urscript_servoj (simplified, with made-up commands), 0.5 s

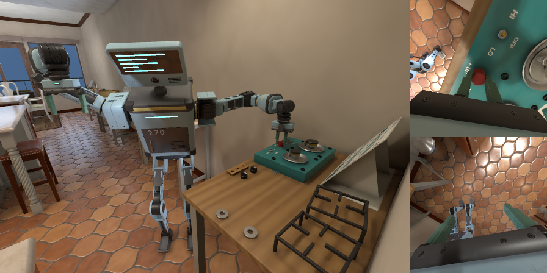R joints 8 123 57 107 -49 107 -134, 374 -325 1195, 0 0 -100, 0 -100 0, 110. L joints 113 127 -84 107 94 -90 -59, 172 668 928, 0 0 -100, 63 78 0, 29. Torso joints 382. Base. Camera 1129 181 1343, -94 5 -35, 6 100 -2
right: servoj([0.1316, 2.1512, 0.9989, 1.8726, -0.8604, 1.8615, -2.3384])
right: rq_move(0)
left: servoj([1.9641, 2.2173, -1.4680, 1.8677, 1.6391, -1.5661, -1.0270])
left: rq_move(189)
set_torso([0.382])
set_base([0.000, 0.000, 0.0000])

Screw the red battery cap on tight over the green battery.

left: servoj([1.9952, 2.2110, -1.4772, 1.8642, 1.6238, -1.5893, -2.0722])
left: rq_move(252)
set_base([0.000, 0.000, 0.0002])
